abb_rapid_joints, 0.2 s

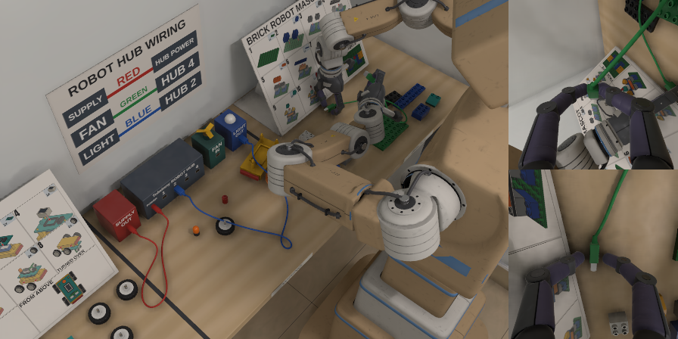R joints 94 2 -125 56 -66 19 -21, 479 -195 16, -2 -9 -100, -97 23 0, 24, tips 0 -20 146, 0 20 146. L joints 71 -2 -109 96 14 -39 54, 371 -218 167, 45 -85 -26, 18 37 -91, 8, tips 0 12 145, 0 -12 146. Torso joints 486. Base. Camera -92 805 1152, 40 -47 -78, -76 -65 -1
T_ROB_R: MoveAbsJ [94.1,2.4,-125.3,55.9,-66.3,19.0,-20.5], vmax, fine, tool0;
T_ROB_R: g_MoveTo 23.7;
T_ROB_R: Set_thumb [0.0,-20.0,145.8];
T_ROB_R: Set_index [0.0,20.3,146.3];
T_ROB_L: MoveAbsJ [71.3,-2.1,-108.6,96.3,13.9,-39.4,53.7], vmax, fine, tool0;
T_ROB_L: g_MoveTo 8.3;
T_ROB_L: Set_thumb [0.0,12.5,145.1];
T_ROB_L: Set_index [0.0,-12.4,145.9];
Set_torso [486.2];
Set_base [0.0,0.0,0.0];

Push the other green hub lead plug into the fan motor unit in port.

T_ROB_R: MoveAbsJ [93.9,2.3,-125.4,55.8,-66.2,19.0,-20.5], vmax, fine, tool0;
T_ROB_R: g_MoveTo 14.7;
T_ROB_R: Set_thumb [0.0,-14.9,145.9];
T_ROB_R: Set_index [0.0,16.3,146.3];
T_ROB_L: MoveAbsJ [71.3,-2.2,-108.6,96.3,13.8,-39.4,53.8], vmax, fine, tool0;
T_ROB_L: g_MoveTo 0.0;
T_ROB_L: Set_thumb [0.0,-11.0,132.0];
T_ROB_L: Set_index [0.0,21.7,125.0];
Set_base [0.0,-0.1,0.0];
